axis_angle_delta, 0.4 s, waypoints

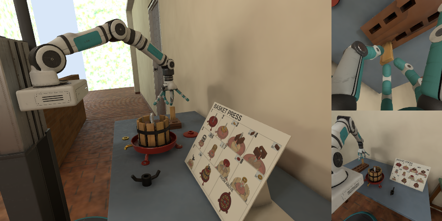R 647 365 167, -1 -1 -100, -1 100 -1, 28, tips 0 -22 147, 111 -36 131, 13 18 146, -12 18 146, -113 -37 129. Base. Camera 355 -943 470, 19 95 -26, 97 -21 -7

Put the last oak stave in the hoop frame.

position: 1.7 2.4 -0.5; rotation: 0.28 -0.27 -0.92 1.5; gripper: 2.7; thumb: 0.0 0.1 -0.1; index: 0.2 -0.1 -0.2; middle: 0.0 0.0 0.0; ring: 0.0 0.0 0.0; little: 0.0 0.0 0.0
base: 0.0 0.0 0.0
